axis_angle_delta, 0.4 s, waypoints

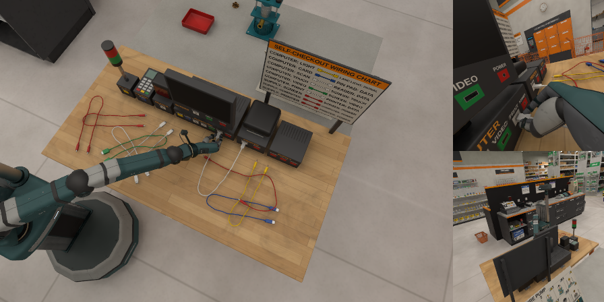R 611 705 894, -1 86 -51, 100 2 1, 1, tips 13 36 123, 15 60 126, 7 45 63. Base. Camera 864 254 2088, -14 32 -94, 91 41 0

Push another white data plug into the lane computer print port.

position: -0.7 1.0 0.1; rotation: -0.02 -0.06 1.00 0.5; gripper: 0.0; thumb: 0.7 3.7 -2.0; index: 0.9 -4.1 -2.5; middle: 0.0 0.0 0.0
base: 0.0 0.0 0.0
